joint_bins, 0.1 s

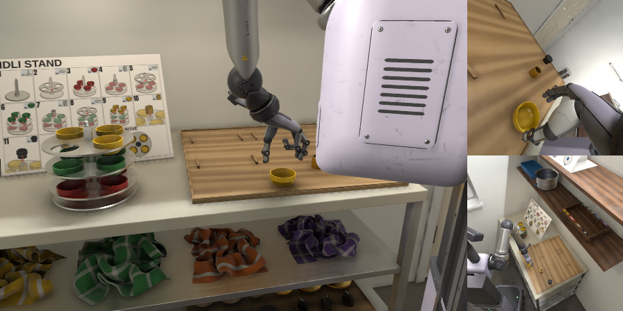R joints 138 6 -23 135 138 31 -18, 226 -336 75, 0 0 -100, -82 -58 0, 68, tips 13 -1 104, 20 79 105, 5 80 105, -8 34 55. Torso joints 796. Base. Camera 91 471 384, 28 -89 -35, -95 -30 0

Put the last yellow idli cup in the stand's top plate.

128 128 128 128 128 128 128 216 128 128 128 128 128 128 128 128 128 128 128 128 128 128 128 128
